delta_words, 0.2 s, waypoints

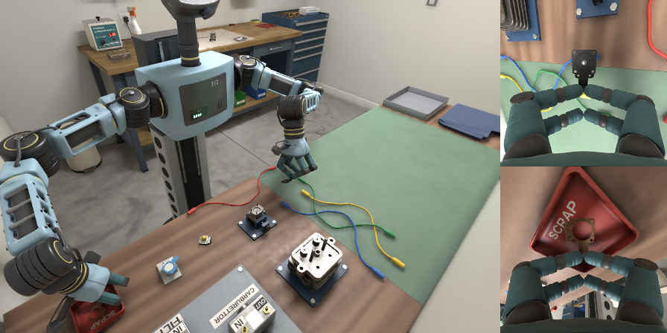R -315 598 280, 4 96 27, -99 0 16, 1, tips 19 -8 109, 19 9 109, -19 8 108, -19 -8 108. L 156 532 599, 13 93 -35, -63 35 69, 1, tips 19 8 109, 19 -9 109, -19 -8 108, -19 8 108. Base. Camera 1460, 1 63 78, 100 -2 0

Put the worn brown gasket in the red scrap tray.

R down 1 tipaway 0 open 7t500496500i500504500m500505500r500495500 L right 0 tipaway 0 close 1t500499500i500501499m500500500r500500500
